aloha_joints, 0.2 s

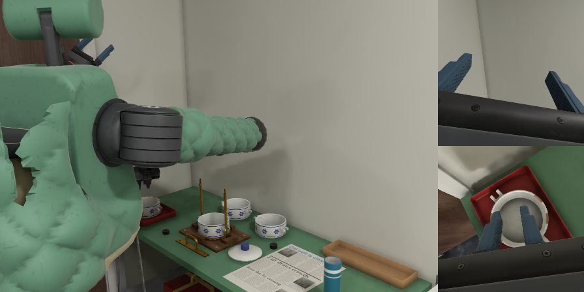R joints 78 4 -104 84 -130 46 50, 781 328 132, 40 46 -79, 75 -66 0, 28. L joints 25 29 15 134 56 -31 156, 655 377 732, 71 -36 60, -20 -93 -32, 110. Torso joints 836. Camera -752 -838 819, 85 45 -27, 45 -89 -3
[0.434, 0.509, 0.270, 2.346, 0.985, -0.538, 2.728, 1.00, 1.368, 0.066, -1.822, 1.474, -2.272, 0.797, 0.879, 0.25, 0.836]

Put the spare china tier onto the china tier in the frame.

[0.436, 0.508, 0.269, 2.347, 0.982, -0.540, 2.730, 1.00, 1.389, 0.125, -1.818, 1.484, -2.232, 0.778, 0.836, 0.25, 0.836]
